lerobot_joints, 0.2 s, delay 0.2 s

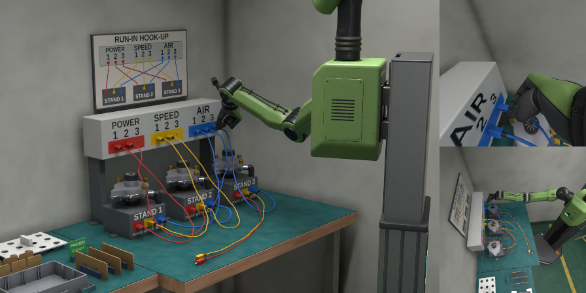R joints 40 44 69 -85 110, 587 -623 266, 62 -16 -77, -43 -89 -16, 0, tips 14 38 124, 16 54 126, 6 45 63, -10 43 56. Torso joints 714. Base. Camera -188 1758 733, 30 -93 -21, -95 -31 -1
{"j1.pos": 40.0, "j2.pos": 43.8, "j3.pos": 69.4, "j4.pos": -85.4, "j5.pos": 109.8, "grip.pos": 0, "thumb_x.pos": 13.7, "thumb_y.pos": 38.5, "thumb_z.pos": 123.9, "index_x.pos": 16.3, "index_y.pos": 53.9, "index_z.pos": 125.6, "middle_x.pos": 6.1, "middle_y.pos": 44.9, "middle_z.pos": 63.4, "ring_x.pos": -9.9, "ring_y.pos": 42.9, "ring_z.pos": 56.1, "t1.pos": 713.5, "forward.pos": 0.0, "left.pos": 0.0, "turn_left.pos": 0.0}

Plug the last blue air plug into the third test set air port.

{"j1.pos": 38.7, "j2.pos": 44.2, "j3.pos": 70.8, "j4.pos": -85.1, "j5.pos": 110.2, "grip.pos": 0, "thumb_x.pos": 20.3, "thumb_y.pos": 74.2, "thumb_z.pos": 104.9, "index_x.pos": 24.2, "index_y.pos": 18.0, "index_z.pos": 103.6, "middle_x.pos": 6.1, "middle_y.pos": 44.8, "middle_z.pos": 63.7, "ring_x.pos": -9.9, "ring_y.pos": 42.1, "ring_z.pos": 56.7, "t1.pos": 713.5, "forward.pos": 0.3, "left.pos": 0.0, "turn_left.pos": 0.1}
